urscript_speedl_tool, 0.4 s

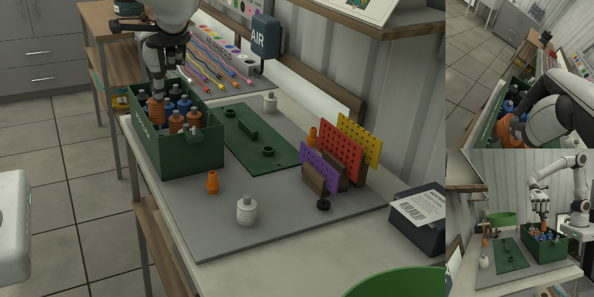R -154 421 949, -4 100 7, -31 -8 95, 1, tips 21 50 176, 23 81 177, 10 65 89, -14 60 80, -31 59 72. Base. Camera 612, 0 52 85, 100 0 0

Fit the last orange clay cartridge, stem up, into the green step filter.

speedl(in_tool([-0.002, -0.010, 0.122, 0.01, 0.00, 0.00]), a=5)
rq_move(254)
set_thumb([0.000, 0.000, 0.000])
set_index([0.000, 0.000, 0.000])
set_middle([0.000, 0.000, 0.000])
set_ring([0.000, 0.000, 0.000])
set_little([0.000, 0.000, 0.000])
set_base([0.000, 0.000, 0.000])
